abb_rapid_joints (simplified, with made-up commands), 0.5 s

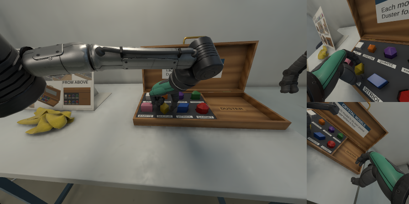R joints 106 70 -35 119 81 -105 40, 517 -288 156, 1 0 -100, 100 1 1, 48, tips 15 16 125, 24 78 125, 6 78 125, -10 40 66, -21 39 59. L joints 142 9 -101 86 77 -104 127, 627 5 51, 18 -2 -98, -58 -81 -9, 40, tips 15 -20 124, 23 -74 125, 6 -74 125, -10 -40 65, -21 -39 59. Torso joints 44. Base. Head 6 5. Camera 294 10 266, 85 10 -51, 9 -99 -5
T_ROB_R: MoveAbsJ [106.4,69.5,-35.3,118.6,81.5,-104.9,40.3], v10, fine, tool0;
T_ROB_R: g_MoveTo 47.5;
T_ROB_R: Set_thumb [14.9,15.8,124.6];
T_ROB_R: Set_index [23.8,78.2,125.3];
T_ROB_R: Set_middle [5.9,78.3,125.1];
T_ROB_R: Set_ring [-9.9,40.5,65.6];
T_ROB_R: Set_little [-21.2,38.8,59.4];
T_ROB_L: MoveAbsJ [141.8,9.3,-101.4,86.2,77.1,-104.4,127.3], v10, fine, tool0;
T_ROB_L: g_MoveTo 39.8;
T_ROB_L: Set_thumb [14.9,-19.5,124.1];
T_ROB_L: Set_index [23.3,-74.4,125.5];
T_ROB_L: Set_middle [6.4,-74.3,124.8];
T_ROB_L: Set_ring [-9.6,-40.0,65.5];
T_ROB_L: Set_little [-21.5,-38.6,59.0];
Set_torso [43.7];
Set_base [0.0,0.0,0.0];
Set_head [6.0,4.9];

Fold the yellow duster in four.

T_ROB_R: MoveAbsJ [106.2,69.5,-35.5,118.6,81.4,-104.7,40.4], v10, fine, tool0;
T_ROB_R: Set_thumb [15.0,15.7,124.6];
T_ROB_R: Set_ring [-10.0,40.7,65.3];
T_ROB_R: Set_little [-20.8,38.8,59.4];
T_ROB_L: MoveAbsJ [147.8,10.0,-97.8,82.1,79.7,-106.4,117.3], v200, fine, tool0;
T_ROB_L: g_MoveTo 39.4;
T_ROB_L: Set_thumb [14.7,-19.5,124.1];
T_ROB_L: Set_index [23.3,-74.6,125.5];
T_ROB_L: Set_middle [6.3,-74.0,124.8];
T_ROB_L: Set_ring [-9.6,-40.0,65.1];
T_ROB_L: Set_little [-21.3,-39.4,59.5];
Set_torso [44.7];
Set_base [-0.1,0.0,0.0];
